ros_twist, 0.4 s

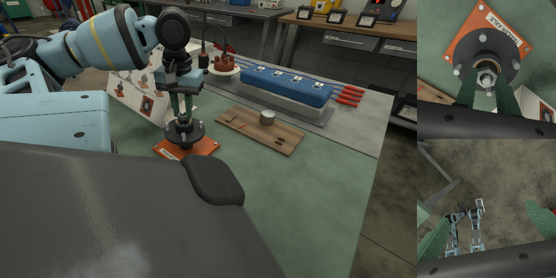R 444 -297 315, 0 0 -100, 0 -100 0, 110. L 270 512 140, 0 0 -100, -79 61 0, 26. Base. Head 67 42. Camera 165 77 437, 29 69 -67, 92 -39 0

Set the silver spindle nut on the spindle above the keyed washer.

right_twist: {linear: {x: 0.000, y: 0.000, z: 0.000}, angular: {x: 0.00, y: 0.00, z: 0.00}}
right_gripper: {position: 0.110}
left_twist: {linear: {x: 0.000, y: 0.000, z: -0.001}, angular: {x: 0.02, y: 0.00, z: -0.25}}
left_gripper: {position: 0.039}
cmd_vel: {linear: {x: 0.000, y: 0.000}, angular: {z: 0.000}}
head: {pan: 0.00, tilt: 0.00}
